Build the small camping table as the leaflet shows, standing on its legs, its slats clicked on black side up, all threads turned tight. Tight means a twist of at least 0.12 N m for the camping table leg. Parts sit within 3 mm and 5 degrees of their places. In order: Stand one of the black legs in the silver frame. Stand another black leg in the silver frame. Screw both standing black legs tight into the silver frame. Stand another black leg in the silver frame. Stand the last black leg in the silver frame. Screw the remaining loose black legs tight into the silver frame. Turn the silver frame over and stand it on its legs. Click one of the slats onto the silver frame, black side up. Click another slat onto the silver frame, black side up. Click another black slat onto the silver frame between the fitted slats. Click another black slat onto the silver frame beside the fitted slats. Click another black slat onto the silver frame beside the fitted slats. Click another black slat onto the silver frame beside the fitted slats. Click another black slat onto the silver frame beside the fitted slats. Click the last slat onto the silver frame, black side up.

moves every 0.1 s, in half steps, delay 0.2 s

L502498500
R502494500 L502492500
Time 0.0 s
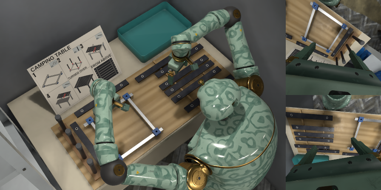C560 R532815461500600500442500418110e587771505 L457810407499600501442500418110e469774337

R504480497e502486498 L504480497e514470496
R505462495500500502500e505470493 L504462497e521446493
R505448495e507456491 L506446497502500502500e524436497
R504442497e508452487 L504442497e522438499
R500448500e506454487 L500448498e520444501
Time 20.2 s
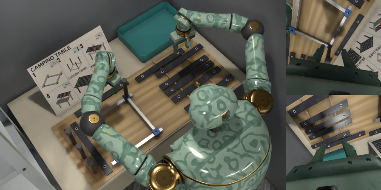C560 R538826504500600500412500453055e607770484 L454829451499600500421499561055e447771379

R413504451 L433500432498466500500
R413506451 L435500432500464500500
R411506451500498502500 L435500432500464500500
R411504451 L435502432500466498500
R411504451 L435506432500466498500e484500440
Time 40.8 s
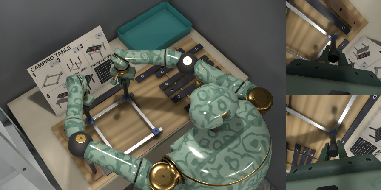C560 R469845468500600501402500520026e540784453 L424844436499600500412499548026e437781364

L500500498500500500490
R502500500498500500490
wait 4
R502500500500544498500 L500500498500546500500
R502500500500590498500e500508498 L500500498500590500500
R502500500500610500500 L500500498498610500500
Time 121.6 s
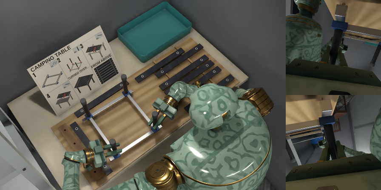C560 R501853413439526425577499437021e605853453 L466852390591526534465501594021e435801311

R502498498 L502498500
hold
R500498500504500501500 L502498500504500503500
R500496500509500505500 L502496500509500507500
R500494500513500510500 L500496502513500510500
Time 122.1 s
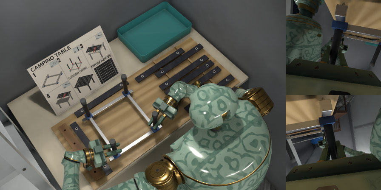C560 R501852413439526425577499437021e605853453 L466852390591526534465501594021e435801311

R500494502520500514500 L500494502520500514500
R499494504524500517500 L499494504524500517500
R497492506527498521500 L499492508529500520500
R495490511529498524500 L497490510531500520500
R496488513530498526500 L498488512535500522500
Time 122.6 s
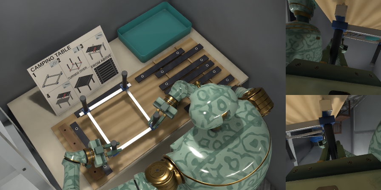C560 R500851414436530429576517438021e606852455 L465851391588530538465483592021e436800309

R496488515530498526500 L496490517535502520500e501488492
R494488517528496527500 L496488519535502518500
R493490521526496529500 L495488521535504518500
R491490521526496529500 L495490523535504518500
R491490523526496529500 L493490525535504518500
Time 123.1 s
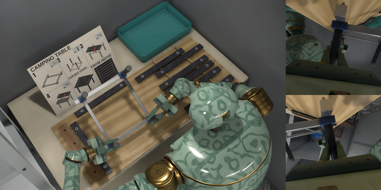C560 R499849418431533436571546447021e607849458 L464849395582533546471454584021e436798306

R491490525526494527500 L493490527534504516500
R492490529526494529500 L494490529534506516500
R492490529526494529500 L494492529534506516500
R490492532526492529500 L492492531534506516500
R490492532526492529500 L492492531534508516500
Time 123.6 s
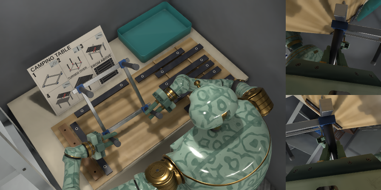C560 R496847426425531441557575467021e607847460 L462847403578532553486425565021e436799308

R490492532526490527500 L492494533533508518500
R490494534528490527500 L493494535533508518500
R491494536528490527500 L491496536533510518500
R491496536528488527500 L491496536531510518500
R491496536527488525500 L491498536531510518500
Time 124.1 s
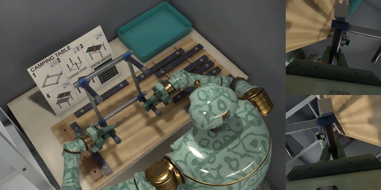C560 R493846435422527443539592491021e607846462 L459846412577528557503409540021e434803314

R491498536527488525500 L491500538531512520500
R491498538529488522500 L491502538529512520500
R491500538529488520500 L491502538527510521500
R491502536529488520500 L491502536527510521500
R491504536529488520500 L491502536529512522500
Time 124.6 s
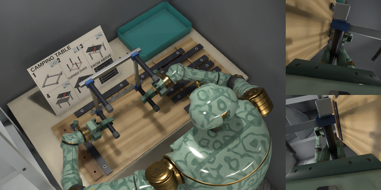C560 R490846445422526443519597518021e604844464 L456847422577526558523404513021e433807323

R491504536531488520500 L491504536527512523500e499506540
R491504536531488518500 L491504536527510523500
R491508536531490518500 L490506534525508525500
R491508536532490516500 L490508534525508525500
R492510533532490516500 L490508532525510525500
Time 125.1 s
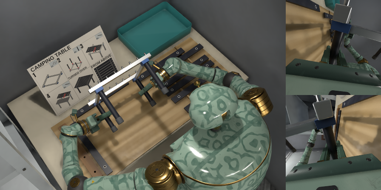C560 R487848455423527443498589545021e599841467 L453848432576527559543411486021e433810333

R492510531532492516500 L492510529523508525500
R492512531530494516500 L491512527523506525500
R494510529532494516500 L491510527523506525500
R494510529532494514500 L491510525524506527500
R493512527532494514500 L491512525524504527500
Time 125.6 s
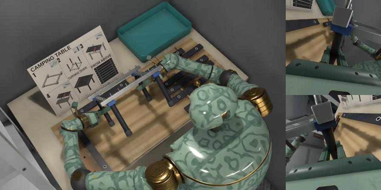C560 R484851464421530446480571568021e595839468 L450851441573530562560429463021e435814340

R495512525530496516500 L491512521524504527500
R495514523530498516500 L492512519523504525500
R497514521530498516500 L494512517525502525500
R496514519530498516500 L494512515525502525500
R496512515530498516500 L493514511525502525500
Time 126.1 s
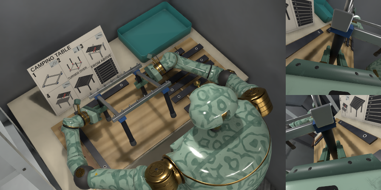C560 R482855471418531452467543584021e593838468 L448855448567531567573457447021e436817345

R498512512528500516500 L495512509525500525500
R499512510526500517500 L497512506523500523500
R501512508522500515500 L496510503521500521500
R501508506518502512500 L498508500516500516500
R501506504513502508500 L498506498511498511500
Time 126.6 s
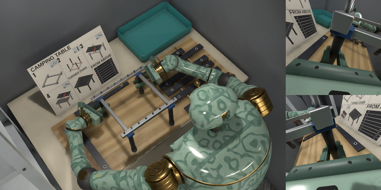C560 R480858474414529459461514591021e593841466 L447858451562528574579486440021e439822345

R502502502507502505500 L498502498507498507500
R502498502502502500500
L497498496498500500500
hold
L499498496
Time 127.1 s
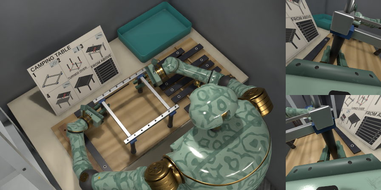C560 R480860475411526462461498592021e594843464 L447860451559525577579501439021e440825344

L499500496
R504504499496500497500 L499502496496500499500
R502508500494500497500 L499506496494500499500
R502510500 L499508496
R502508500 L499508496496500499500
R504506499 L499506496
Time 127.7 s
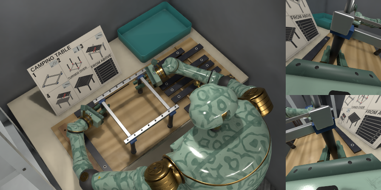C560 R480862475411525462460500592021e593844463 L447861451559526577579500439021e440826344

R504504499496502499529 L499504496496500499530
hold
hold
hold
R500500500500500498500
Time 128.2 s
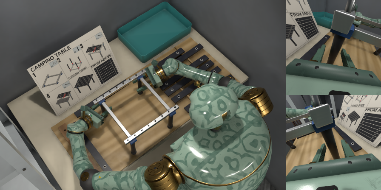C560 R480863475411525462461501592050e593844463 L446863451559527576580499439051e441826344

hold
hold
hold
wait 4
R523498509505506491500 L483496478493496507500
R547496520510510483500 L466492458486492514500e476460453
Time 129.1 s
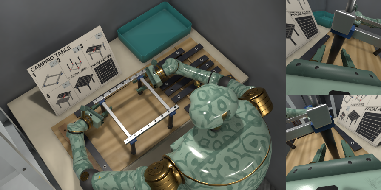C560 R480863475411526462461502592050e593844463 L447863451559527576579498439051e440826344

R558494525511512476500 L461482451480488517500
R554496525510514470500e554470525 L466476454476486517500
R543500523508516467500 L469468464472486516500
R532500516506516467500 L476462473472484514500
R526500515504518469500 L481460478471484512500
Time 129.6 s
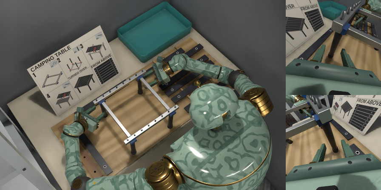C560 R492863481415546474471501596050e605839468 L438859441547547575585499447051e435816334

R526500515504518469500 L483458478471484512500
R526500513504518467500 L483456478471482512500
R528498512504518467500 L483454478471482512500
R528498512504518467500 L481456478471482512500
R528498512504518467500 L481456478469484512500
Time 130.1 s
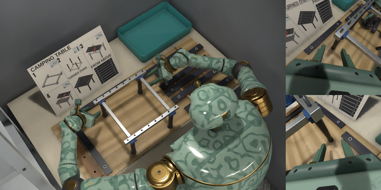C560 R499863485429569489488503599050e609830475 L433848435529570566592498462051e431799328

R528496510504516469500 L483458478471484512500
R525496509500520472496 L485460480472478506500
R517498506478548483500 L492476487478452483500
R506498501457580496500 L497490496482422458500
R500500498446594501500 L500498500487406447500e500496500
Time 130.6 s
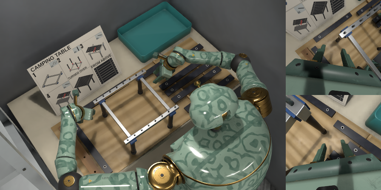C560 R506863488449586502508503600046e606822479 L428837429512586550598497482051e431787329

R500500498444598503500 L500500500487402445500
R500500500444598503500 L502500498487402445500
R500500498444598503500 L502498498487402445500
R500500498444598501500 L500498498487402445500
R506500501448592501500e494516489 L500498502485406448500
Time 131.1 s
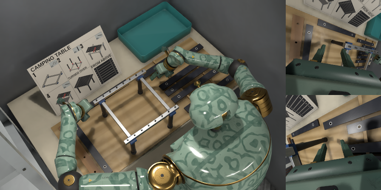C560 R506863488450586502577544546046e604828476 L428837429511587549566457562051e431786330

R535502524465570495500 L504494512486430468500
R568502543482544486500e541470517 L507490523482456486500
R588504555489532481500e551460522 L510486529479468495500
R592504558491530479500 L510484531477468497500
R592504556491530479500 L508486529477468497500
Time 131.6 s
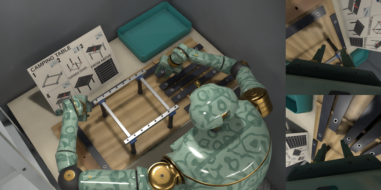C560 R516863494456590504587543476046e607830475 L429836432508590543500457590051e430786334

R592502556491530479500 L508486529477468497500
R594504558491530479500 L510484529477470497500
R594504556491530479500 L512484529478470499500
R592504556491532479500 L510484529480468499500
R592502554491532479500 L510484529479468497500
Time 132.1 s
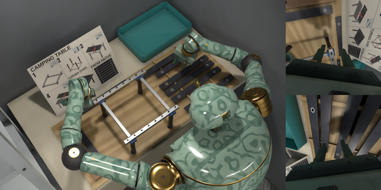C560 R540865510476597506582524448046e618821478 L431832440501597524471477593051e433779352

R592502554489530479500 L510484529479468497500
R590502553491530481500 L510484529479470497500
R576502542494526483500 L509486523482474498500
R555500531494518487500 L508490517486482498500
R531498518497510492500 L503494508492490499500
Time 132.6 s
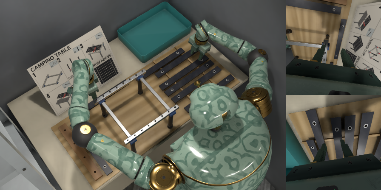C560 R564866525495600502567505426046e624814480 L433828448500600505445495583051e441774371

R513500506e503490504 L500496502
R504500501 L500498500500498500500
R502498500
hold
hold
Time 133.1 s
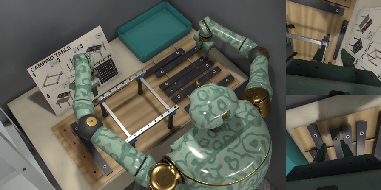C560 R570866529500600500562500421046e625811481 L434827450500600500439500579051e446773378

hold
B503501500
B507501500
B512502500
B516503500
B519504500
B520504500
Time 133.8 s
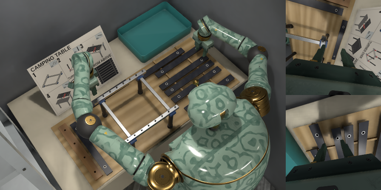C560 R568866530500600500562500421046e623811482 L432827452500600500439500579051e444773380

B519504500
B518504500
B515503500
B510502500
B505501500
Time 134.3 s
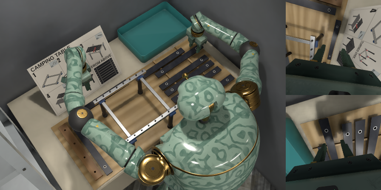C560 R560866537500600500562500421046e615811489 L424827459500600500439500579051e436773386

hold
hold
hold
hold
L500530500
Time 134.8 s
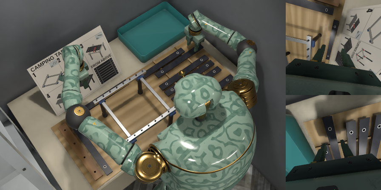C560 R558866539500600500562500421046e613811491 L422827460500600500439500579051e434773388

L500560498
L500584498
L500592500
L500598500
L500596500
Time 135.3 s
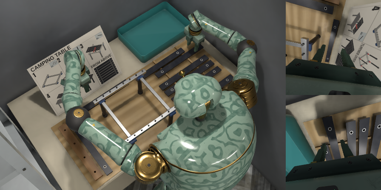C560 R558866539500600500562500421046e613811491 L422835460500600500439500579051e433779388

L500594500
L500592500
L500574500
L500550498
L500526498
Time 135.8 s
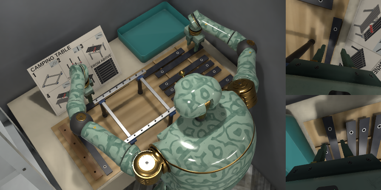C560 R558866539500600500562500421046e613811491 L422864461501600500439501579051e434794390

L500510500
L500502500
hold
hold
L504514501
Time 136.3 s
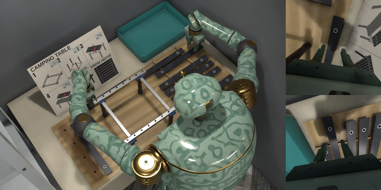C560 R558866539500600500562500421046e613811491 L422871461500600500439500579051e435798391

L508530503
L508536501
L502530500
L500524498
L500520498
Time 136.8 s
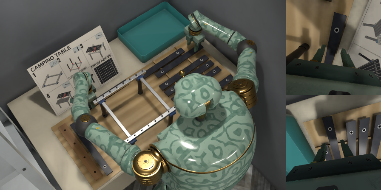C560 R558866539500600500562500421046e613811491 L423877461500600500439500579051e436801392

L500514500
L500506500
hold
hold
L500500498500500500469
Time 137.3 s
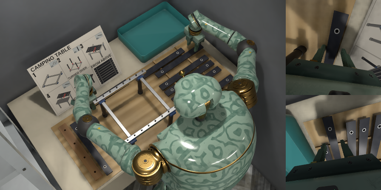C560 R558866539500600500562500421046e613811491 L423881461500600500439500579051e437804393

hold
hold
hold
L502494500500500502490
L502464500500502502490
L500430500500506500490
